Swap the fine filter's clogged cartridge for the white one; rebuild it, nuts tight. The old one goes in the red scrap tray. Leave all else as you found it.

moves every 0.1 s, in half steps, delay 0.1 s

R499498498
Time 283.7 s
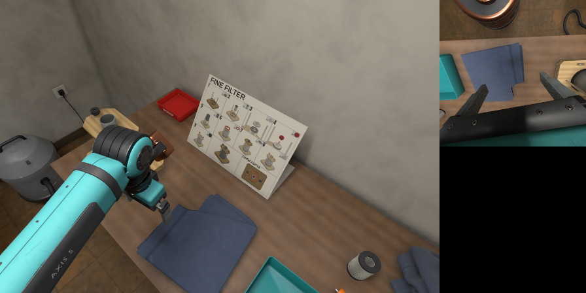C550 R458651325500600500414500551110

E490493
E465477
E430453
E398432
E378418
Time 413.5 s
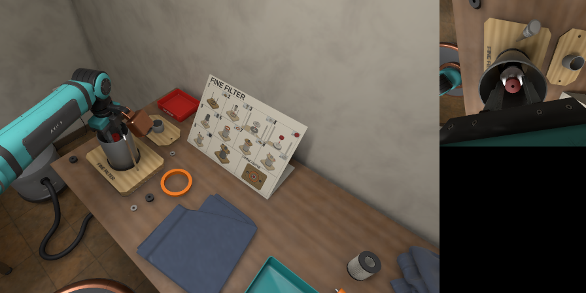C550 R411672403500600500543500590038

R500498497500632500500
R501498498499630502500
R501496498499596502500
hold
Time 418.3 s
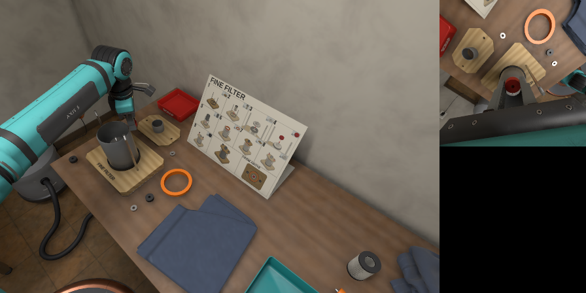C550 R433657404499600500519500402029

R637576502500610498500
R618590501500586498500
R599600501501556498500
R574620502501526497500
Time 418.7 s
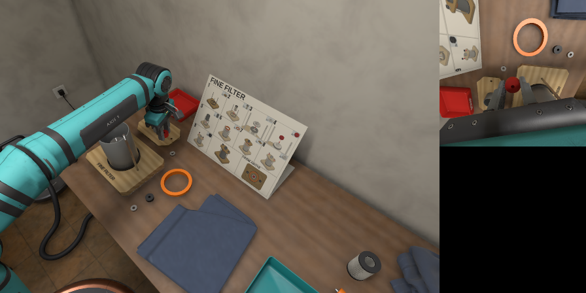C550 R456671405499600499458499409029

R555636502
R531644499
R514636497
R503606496
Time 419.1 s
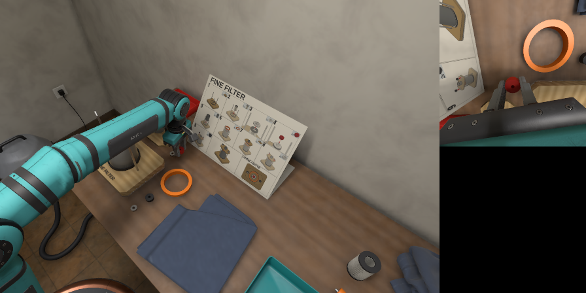C550 R466696405499600500452499413029

R499570498
R499534498
hold
R499502498
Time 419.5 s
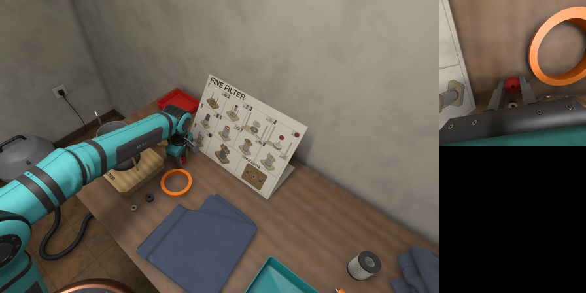C550 R466708405500600500452500412029

hold
hold
R499500498500500500511
hold
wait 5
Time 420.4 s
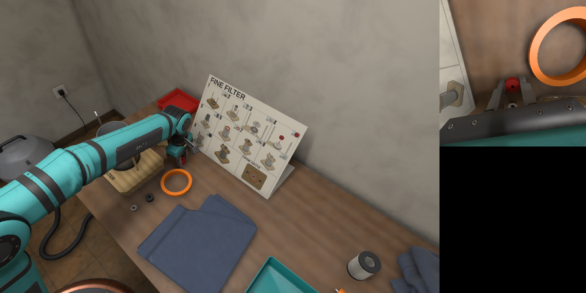C550 R466708405500600500452500412039

hold
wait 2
R500466500500500500497
R500430500
R497386499
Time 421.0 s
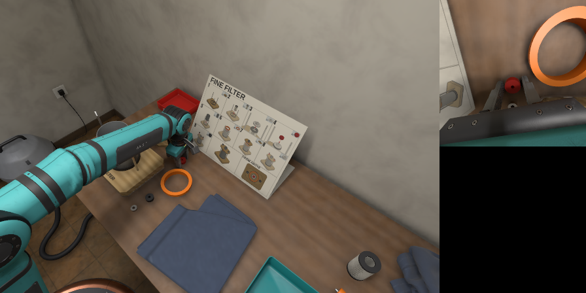C550 R466708405500600500452500412037

R492360498
R476348497
R452348496
R422364495
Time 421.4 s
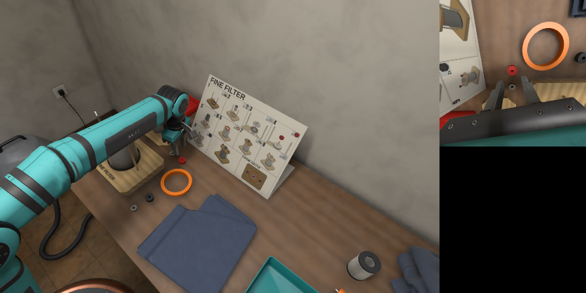C550 R465685405500600500452500412037

R394382494
R371410493
R356432492
R348450493
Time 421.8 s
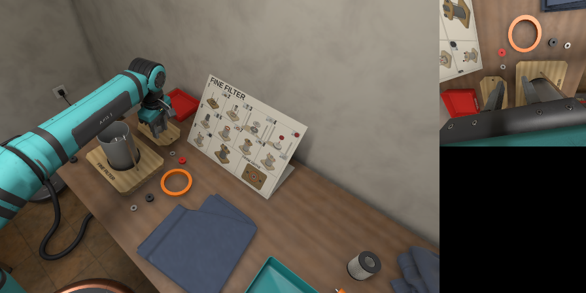C550 R448663404500600500452500412037

R347458491
R358472491
R382484492
R422502495
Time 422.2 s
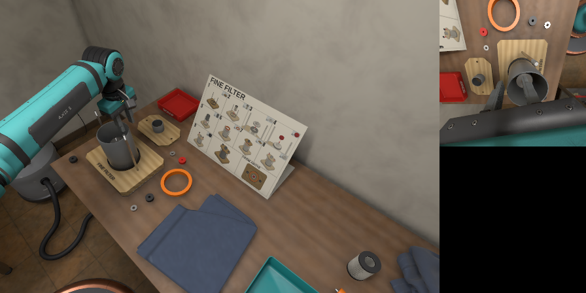C550 R421655403501600500452500412037

R457514496
R483518498
R495514498
hold
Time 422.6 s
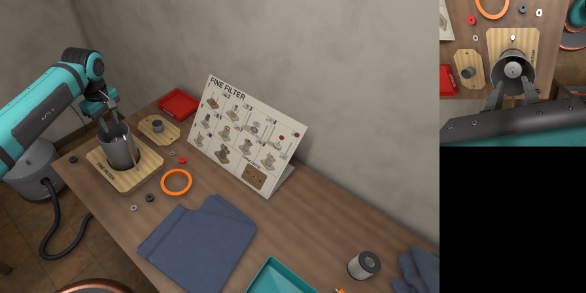C550 R411657403500600500452500412037

hold
hold
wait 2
R501520497
R501544497
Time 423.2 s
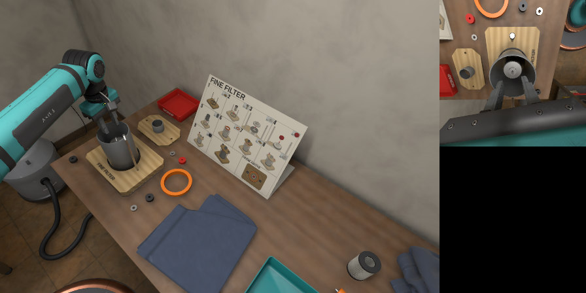C550 R411658403500600500452500412037

R501570497
R499578498
R499570498
R499554498
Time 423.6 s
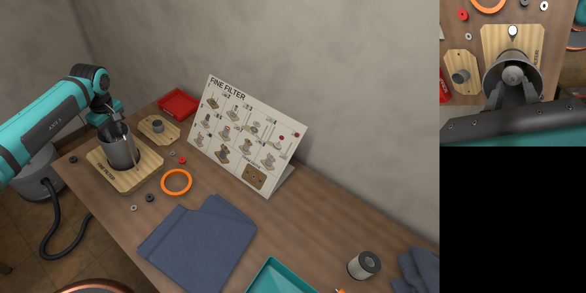C550 R411670403500600500452500412037

R501530497
hold
hold
hold
